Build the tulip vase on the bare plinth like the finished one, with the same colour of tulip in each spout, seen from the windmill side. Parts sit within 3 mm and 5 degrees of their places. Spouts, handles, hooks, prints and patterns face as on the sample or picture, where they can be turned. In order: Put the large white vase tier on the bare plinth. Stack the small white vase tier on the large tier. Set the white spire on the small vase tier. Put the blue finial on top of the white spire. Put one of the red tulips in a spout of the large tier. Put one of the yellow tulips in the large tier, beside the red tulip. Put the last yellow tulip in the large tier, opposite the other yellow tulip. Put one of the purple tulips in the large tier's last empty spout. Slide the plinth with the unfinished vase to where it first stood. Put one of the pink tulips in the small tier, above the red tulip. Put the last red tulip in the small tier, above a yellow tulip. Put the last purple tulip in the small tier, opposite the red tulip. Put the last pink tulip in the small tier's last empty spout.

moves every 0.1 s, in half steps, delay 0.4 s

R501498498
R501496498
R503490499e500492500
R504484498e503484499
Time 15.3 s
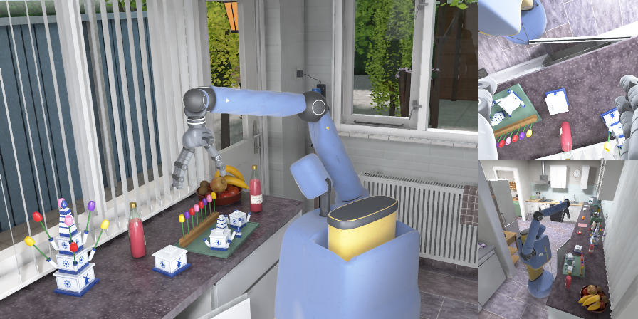C516 R460631654500600500419499442152t500408677i515590678m485590678e563588714

R504476498e501476498
R502470497e498472499
R501462498e500464500
R501458498e499460502
R503450499e497458505
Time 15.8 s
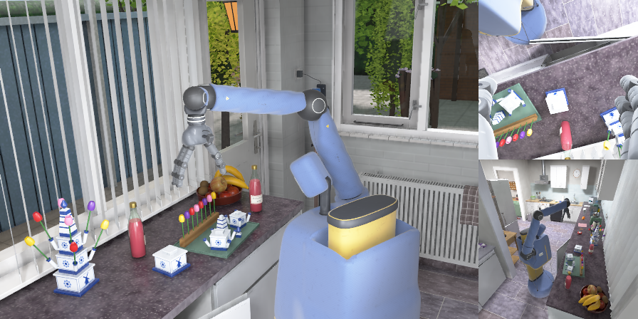C516 R461629654500600500419499442152t500408677i515590678m485590678e563586714

R503446499e493460507
R503448499e494460506
R502456497e499458502
R502460497e501458498
R502458497e501458498
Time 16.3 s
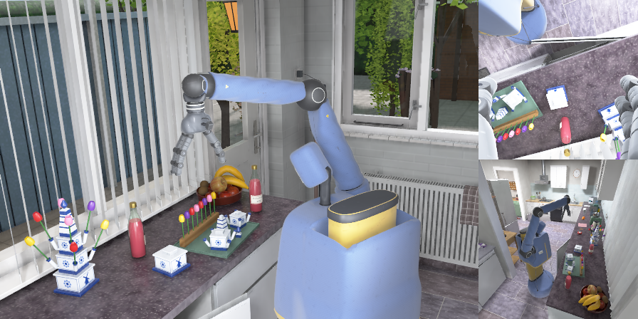C516 R460617654500600500419500442152t500408677i515590678m485590678e563577715

R502456497e500458500
R504456498e499458502
R503458499e499458502
R501458498e499458502
R502454497e497458501
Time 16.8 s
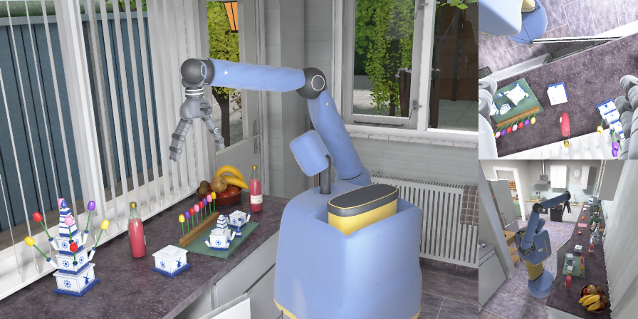C516 R460606654500600500419500442152t500408677i515590678m485590678e563566715

R502454497e500458500
R504458498e500460500
R504460498e500460500
R503458499e500458500
R501456498e499458502
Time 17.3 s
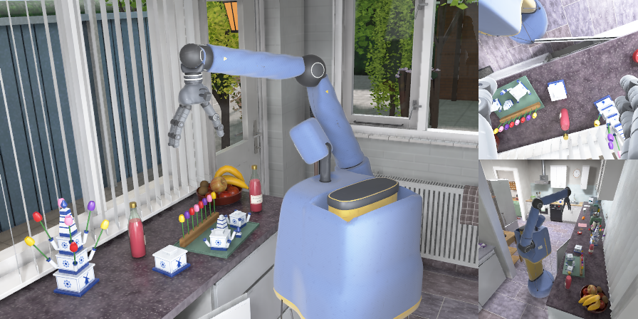C516 R460594654500600500419499442152t500408677i515590678m485590678e562554715

R501456498e497460501
R502458497e499460502
R504460498e500460500
R504460498e500460500
R502456497e499460502
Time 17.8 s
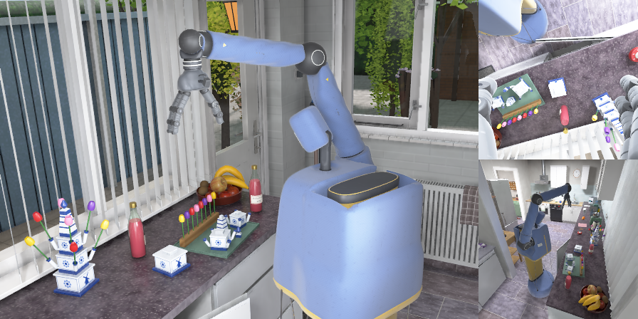C516 R460583654500600500419500442152t500408677i515590678m485590678e563543715

R501458498e499460502
R503456499e499460502
R504458498e500460500
R502458497e500460500
R502458497e497460501
